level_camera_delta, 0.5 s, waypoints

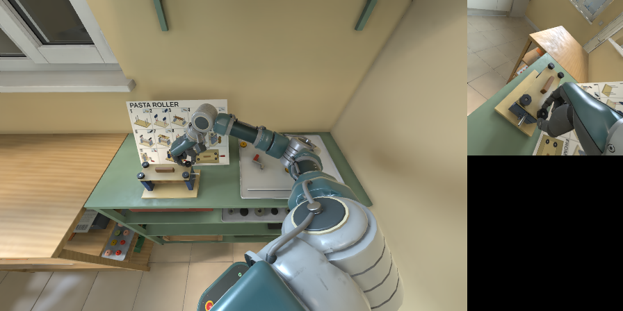R -185 495 371, 3 100 1, -99 3 -13, 10, tips 13 28 124, 16 63 125, 6 43 71, -10 40 63, -21 39 56. Base. Head -39 50. Camera 619, 0 77 64, 100 0 0

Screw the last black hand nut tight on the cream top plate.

R498499500503626502490t504513497i502486496m500500494r500501494l500501496 B500500500
